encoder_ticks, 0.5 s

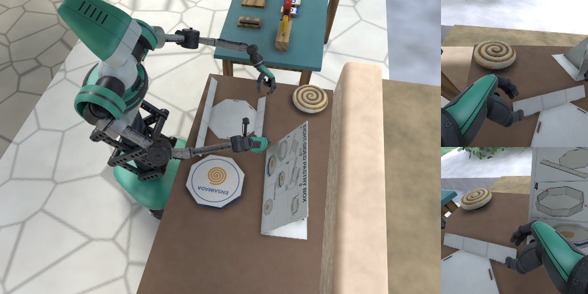R joints 58 11 -34 55 60 -56 26, 673 -15 70, -16 66 -74, 99 7 -15, 33, tips 15 23 124, 23 70 125, 6 71 126, -10 40 66, -21 39 60. L joints 55 43 -40 60 90 -54 14, 650 277 68, -6 -68 -73, -98 -8 16, 33, tips 15 -23 124, 23 -71 125, 6 -71 125, -10 -40 66, -22 -39 60. Torso joints 238. Base. Camera 764 -890 1405, -16 50 -85, 97 24 -5
2706,2174,1657,2674,2726,1412,2346,33,15,23,124,23,70,125,6,71,126,-10,40,66,-21,39,60,2669,2542,1595,2735,3074,1432,2211,33,15,-23,124,23,-71,125,6,-71,125,-10,-40,66,-22,-39,60,238,0,0,2048

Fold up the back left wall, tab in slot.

2730,2116,1650,2562,2731,1439,2307,33,15,23,124,23,70,125,6,71,125,-10,40,66,-21,39,60,2671,2494,1579,2690,3055,1446,2215,33,15,-23,124,23,-71,125,6,-71,125,-11,-40,66,-21,-39,60,238,0,0,2048
